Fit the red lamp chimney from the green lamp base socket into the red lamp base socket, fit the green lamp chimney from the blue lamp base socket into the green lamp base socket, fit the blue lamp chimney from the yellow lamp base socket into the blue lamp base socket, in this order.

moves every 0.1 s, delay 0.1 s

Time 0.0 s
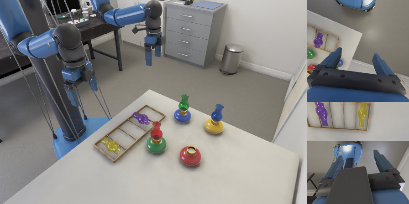C539 R437612397500600500457500410094e372576439 L501612471500600500543500590094e440569519

hold
B502498499
B506494495
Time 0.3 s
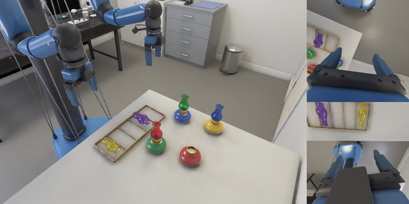C539 R437612397500600500457500410094e372576439 L501612471500600500543500590094e440569519

L500500499 B511488490
B517482485
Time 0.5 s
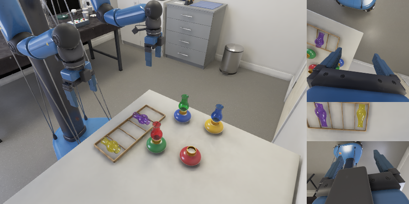C539 R436611394500600499455500410094e372576436 L502612466500600500545500590094e441569514

B522477481
B526472477
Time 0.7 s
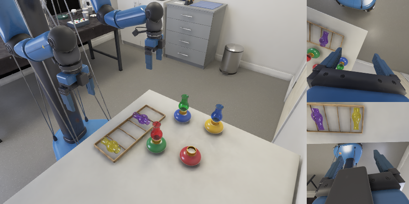C539 R435611388500600500454500411094e372576433 L502612459500600500546500589094e442569511

B529469475
B532466472
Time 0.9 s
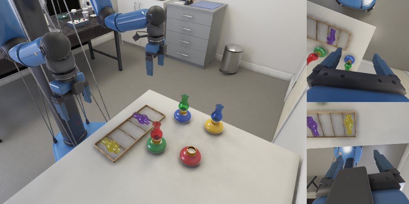C539 R434612376500600500450500413094e373576425 L504612445500600500550500587094e445569500

B533465471
B533464471
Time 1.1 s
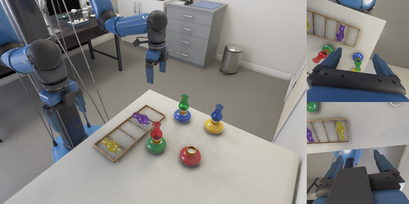C539 R432612364500600500447500415094e373576415 L504612429500600500553500585094e448569487

B532465471
B531466472
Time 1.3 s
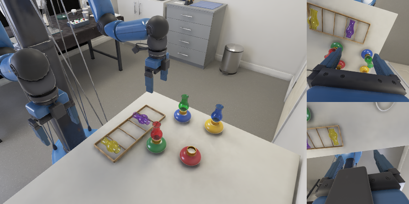C539 R429612351500600500443500418094e372576405 L504612413500600500557500582094e451569474

B529469474
B526472477
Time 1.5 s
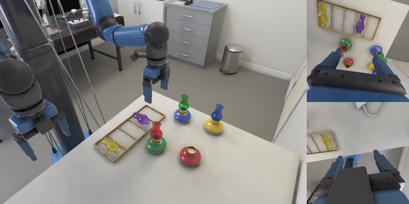C539 R425612338500600500439500420094e371576395 L503612397500600500561500580094e453569460

B521477481
B516483485
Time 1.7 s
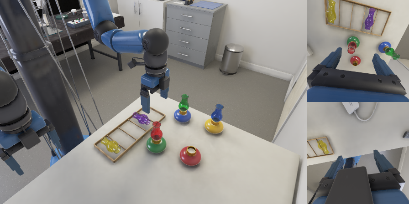C539 R422612329500600500437500423094e370576387 L502612385500600500563500577094e454569449

B511488490
B506494495
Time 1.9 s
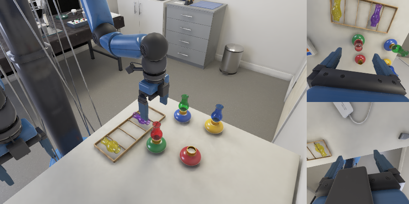C539 R420612323500600500435500424094e369576382 L501612377500600501565500576094e454569442

hold
hold
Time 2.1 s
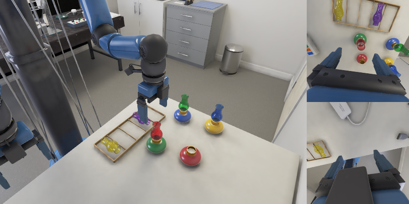C539 R420612322500600500435500424094e368576379 L501612376500600500565500576094e454569439

hold
hold
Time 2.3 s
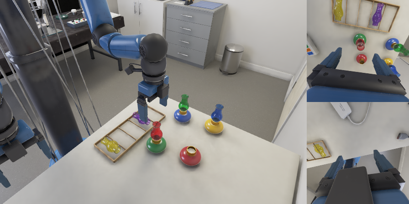C539 R420612323500600500435500424094e368576380 L501612377500600500565500576094e454569439

hold
L499501499500499501485
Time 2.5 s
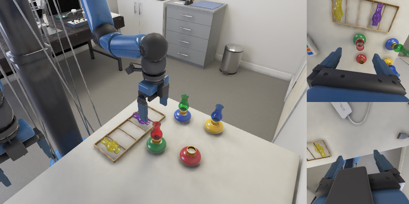C539 R420612323500600500435500424094e368576380 L501612377500600500565500576094e454569439

L499503502497493504500
L499505505493486507500
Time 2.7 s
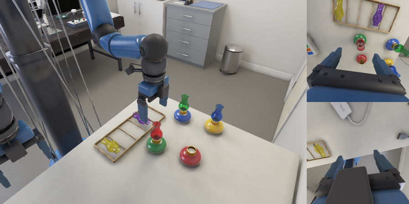C539 R420612322500600500435500424094e368576380 L501612376499600499564501577094e454569439

L498506507491479511500
L497505507490475514500
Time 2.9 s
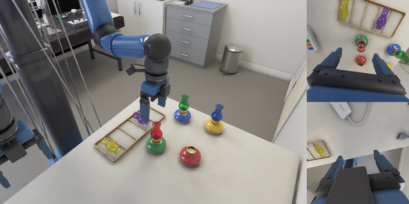C539 R420612322500600500435500424094e368576380 L501614378493599493553510584086e454570441

L497503506489474516500
L496501505490474517500
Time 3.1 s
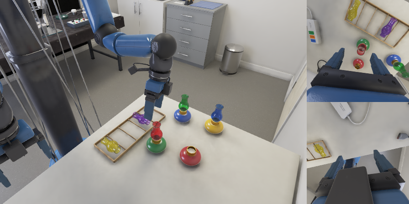C539 R420612323500600500435500424094e368576380 L500615379484597483533522592079e455571445

L497498504490474517500
L498496504490474517500
